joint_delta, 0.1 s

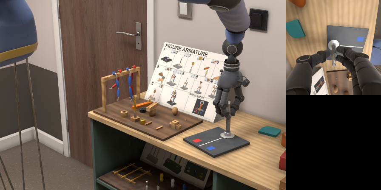R joints 71 56 -96 79 -67 -6 -50, 767 -552 118, 0 0 -100, -95 31 0, 15, tips 0 -20 176, 15 18 178, -15 18 178. Torso joints 920. Base. Camera -769 -1289 825, 75 56 -35, 60 -80 -1

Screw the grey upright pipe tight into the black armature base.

R524498460504517515251501t500499501i500500500m500500500 B500500500
